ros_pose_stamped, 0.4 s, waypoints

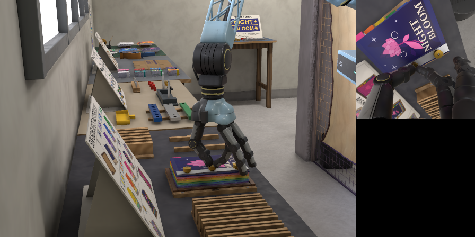R 601 388 87, 0 0 -100, -94 34 0, 0, tips 0 -12 173, 30 100 174, 0 10 175, -30 95 176. Camera 561 1594 526, 11 -96 -26, -99 -10 -2
pose: {position: {x: 0.6007, y: 0.3878, z: 0.0866}, orientation: {x: -0.577, y: 0.817, z: 0.003, w: 0.001}}
gripper: {position: 0.0000}
thumb: {thumb_x: 0.0000, thumb_y: -0.0120, thumb_z: 0.1727}
index: {index_x: 0.0303, index_y: 0.1002, index_z: 0.1741}
middle: {middle_x: 0.0000, middle_y: 0.0105, middle_z: 0.1755}
ring: {ring_x: -0.0303, ring_y: 0.0951, ring_z: 0.1764}

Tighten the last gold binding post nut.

pose: {position: {x: 0.6021, y: 0.3880, z: 0.0824}, orientation: {x: -0.202, y: 0.979, z: 0.002, w: 0.000}}
gripper: {position: 0.0006}
thumb: {thumb_x: 0.0000, thumb_y: 0.0012, thumb_z: 0.1664}
index: {index_x: 0.0303, index_y: 0.0946, index_z: 0.1764}
middle: {middle_x: 0.0000, middle_y: -0.0136, middle_z: 0.1621}
ring: {ring_x: -0.0303, ring_y: 0.0946, ring_z: 0.1766}
